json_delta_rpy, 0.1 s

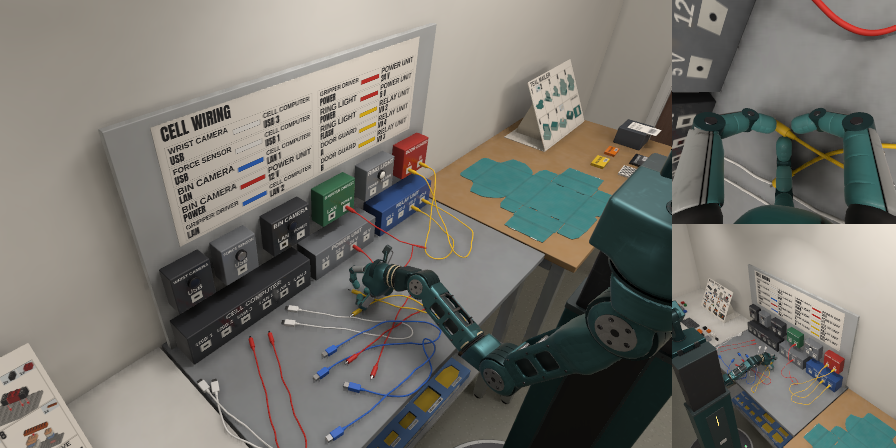R 35 -595 7, 5 -56 -83, -7 82 -56, 20, tips 0 -19 137, 16 9 136, -15 9 136. Base. Camera 761 16 976, -57 -55 -61, -70 71 1

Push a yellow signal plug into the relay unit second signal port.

{"arm": {"grip": 0.08, "thumb": {"thumb_x": 0.0, "thumb_y": 2.0, "thumb_z": 0.0}, "index": {"index_x": -1.9, "index_y": -0.9, "index_z": -1.0}, "middle": {"middle_x": 2.0, "middle_y": -1.0, "middle_z": -1.0}}}
